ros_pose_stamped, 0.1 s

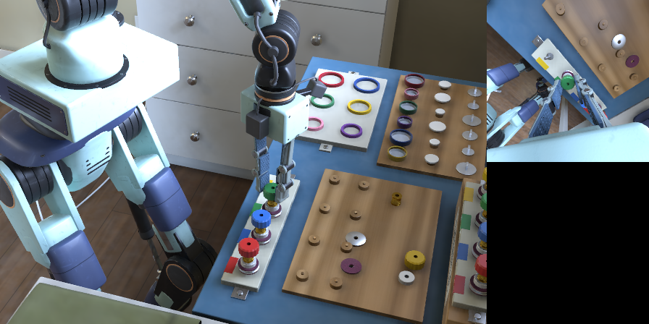R 399 67 79, 1 0 -100, 100 -7 1, 30. Base. Camera 949 -699 873, -49 61 -62, 78 63 0
pose: {position: {x: 0.3988, y: 0.0671, z: 0.0790}, orientation: {x: 0.733, y: 0.681, z: 0.003, w: 0.002}}
gripper: {position: 0.0305}
base: {forward: 0.0000, left: 0.0000, turn_left: 0.000}

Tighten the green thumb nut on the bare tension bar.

pose: {position: {x: 0.3992, y: 0.0684, z: 0.0780}, orientation: {x: 0.865, y: 0.502, z: 0.002, w: 0.002}}
gripper: {position: 0.0208}
base: {forward: -0.0002, left: -0.0001, turn_left: 0.000}
